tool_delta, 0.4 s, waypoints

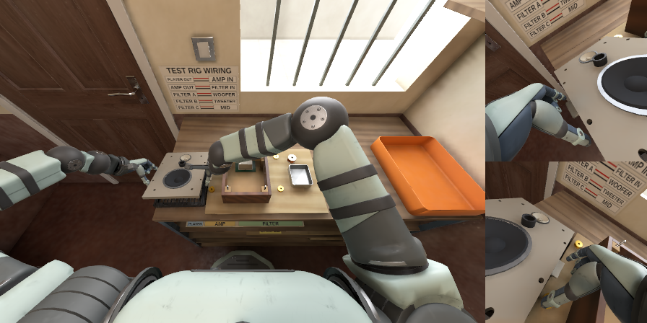R -134 568 327, -34 92 -21, 3 23 97, 53, tips 13 -6 105, 12 84 105, 6 37 62, -8 34 55. L -360 571 323, 35 91 -22, 4 -25 -97, 52, tips 12 5 105, 12 -83 106, 5 -37 62, -8 -34 56. Base. Head 0 55. Camera 637, 0 82 57, 100 0 0

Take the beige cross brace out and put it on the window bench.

R501493466500500500501t500500500i500501500m500500499r500501500 L503508466500500500482t500485499i500509499m500500500r500500500 B500500500
